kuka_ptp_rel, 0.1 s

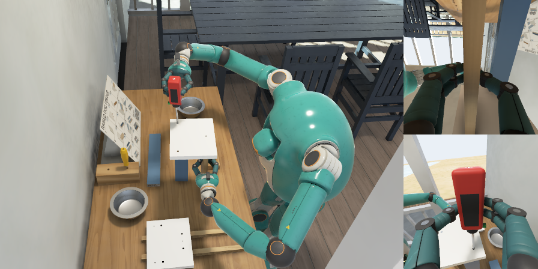R joints 76 69 -34 98 -43 48 -127, 505 -81 518, 21 96 -18, 98 -22 -3, 35, tips 0 -26 145, 12 26 146, -12 26 145. L joints 51 59 -58 107 -14 37 -15, 394 12 232, -5 -100 -2, 100 -5 3, 11, tips 0 15 145, 12 -14 146, -12 -13 146. Torso joints 474. Base. Camera 561 966 1283, -11 -72 -68, -99 12 4

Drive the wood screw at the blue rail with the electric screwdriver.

R: PTP_REL {A1 1.09, A2 0.22, A3 -0.52, A4 -0.39, A5 0.41, A6 0.15, A7 0.31}
R: GRIP(20.1)
L: PTP_REL {A1 -0.07, A2 0.02, A3 0.01, A4 0.03, A5 0.01, A6 0.01, A7 -0.04}
L: GRIP(0.4)
